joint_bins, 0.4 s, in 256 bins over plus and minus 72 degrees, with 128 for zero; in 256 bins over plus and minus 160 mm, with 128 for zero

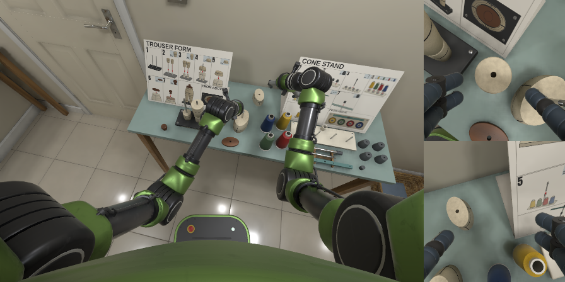R joints 13 20 98 34 -82 95, 688 -313 946, 48 -21 -85, -39 -92 0, 91, tips 0 -55 145, 12 54 147, -12 53 147. L joints -32 15 96 8 -63 128, 603 -59 887, 46 15 -87, 31 -95 0, 69, tips 0 44 145, 12 -43 147, -12 -43 146. Torso joints 609. Base. Camera 98 -1 1595, 46 0 -89, 1 -100 0

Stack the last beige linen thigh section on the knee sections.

128 128 128 128 128 128 186 128 128 128 128 128 128 128 128 128 128 128 128 128 128 128 141 128 128 128 128 128 128 128 128 128 128 128 128 128
